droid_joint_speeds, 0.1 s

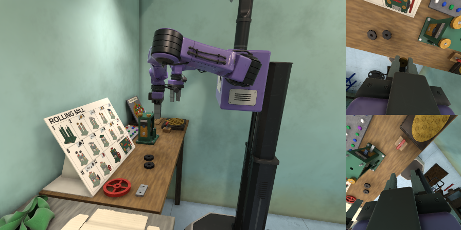R joints 98 68 82 134 59 106 -109, 370 -210 232, 0 0 -100, -63 -78 0, 40. L joints 106 30 68 113 -57 -86 108, 420 60 194, 0 1 -100, 8 -100 -1, 22. Torso joints 821. Base. Camera 214 1000 452, 13 -96 -25, -99 -15 4

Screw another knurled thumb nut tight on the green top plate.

[0.00, 0.00, 0.00, -0.01, 0.00, 0.00, 0.00, 0.58, -0.15, -0.74, 0.18, -0.89, 0.22, -0.10, -0.15, 0.88, -0.001, 0.000, 0.000, 0.00]
